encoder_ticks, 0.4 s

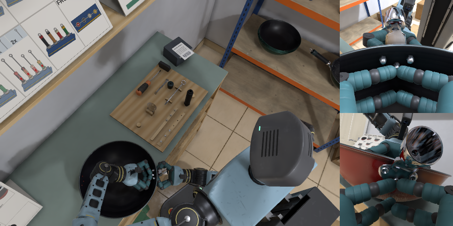R joints -28 -7 -40 90 132 -33 -82, 291 189 50, 56 80 22, 75 -60 29, 0, tips 19 -7 109, 19 8 109, -19 1 108, -19 -8 121. L joints 81 75 -116 109 -41 67 155, 290 196 51, -42 -72 -55, -85 52 -3, 0, tips 19 7 109, 19 -7 109, -19 -6 108, -19 6 108. Torso joints 726. Base. Camera 105 348 1090, 32 -34 -88, -60 -80 9
1731,1972,1594,3072,3545,1677,1110,0,19,-7,109,19,8,109,-19,1,108,-19,-8,121,2970,2897,733,3286,1578,2805,3808,0,19,7,109,19,-7,109,-19,-6,108,-19,6,108,726,0,0,2048

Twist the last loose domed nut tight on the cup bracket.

1732,1972,1594,3073,3545,1680,1111,0,19,-5,107,19,5,107,-19,0,107,-19,-6,119,2829,2931,824,3265,1738,2759,3001,0,19,5,107,19,-2,105,-19,-2,106,-19,2,106,726,0,0,2048
